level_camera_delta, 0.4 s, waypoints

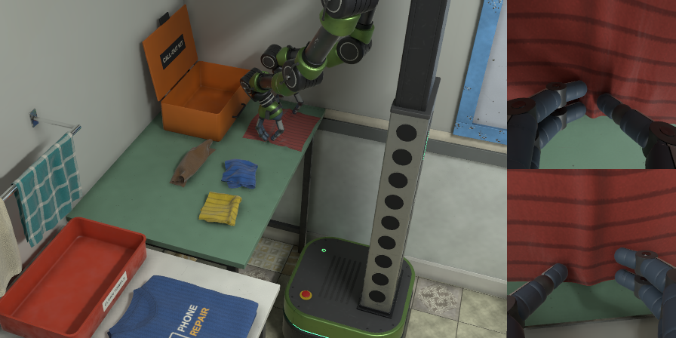R 146 1382 2221, -2 100 5, -94 -3 34, 45, tips 0 -32 145, 12 30 147, -12 30 147. L 72 1384 2027, -1 100 0, 94 1 -35, 10, tips 0 14 145, 12 -13 146, -12 -12 146. Base. Camera 1401, 1 60 80, 100 -1 0

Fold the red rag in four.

R498502502500500502484t500509500i500491500m500492500 L499501500500500500501t500500500i500499501m500500500 B500501500
